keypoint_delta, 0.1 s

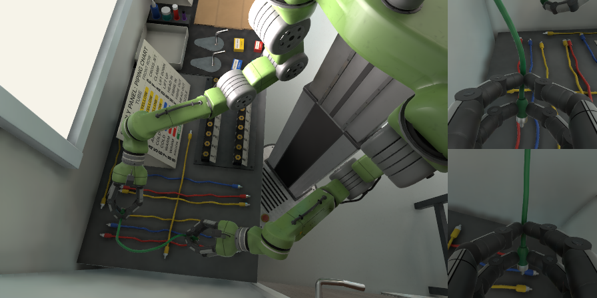R -267 797 134, -22 51 -83, -93 -37 2, 0, tips 18 -6 147, 18 8 147, -18 11 146, -18 -11 146. L -66 834 68, -87 49 6, 11 7 99, 0, tips 18 7 147, 18 -7 147, -18 -11 145, -18 11 145. Base. Camera 1776, 3 92 39, 100 -3 0

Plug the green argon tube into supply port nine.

R527517509477474489478475495t500536473i500452460m500454464r500545465 L492509502489476505489477505t500465475i500546460m500544466r500455466 B500500500
